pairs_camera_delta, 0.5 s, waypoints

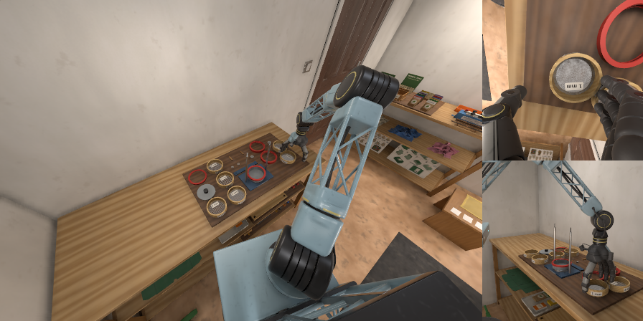R 369 -52 1126, 0 67 74, -69 -53 49, 136, tips 0 -81 176, 30 78 178, 0 78 178, -30 78 178. Head -17 48. Camera 883, 0 -67 -74

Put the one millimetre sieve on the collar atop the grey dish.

position x=-10 y=-2 z=+1 rotation rx=+0.0 ry=+22.2 rz=+24.5 grip=-1 thumb thumb_x=+0 thumb_y=+0 thumb_z=+0 index index_x=+0 index_y=+0 index_z=+0 middle middle_x=+0 middle_y=+0 middle_z=+0 ring ring_x=+0 ring_y=+0 ring_z=+0
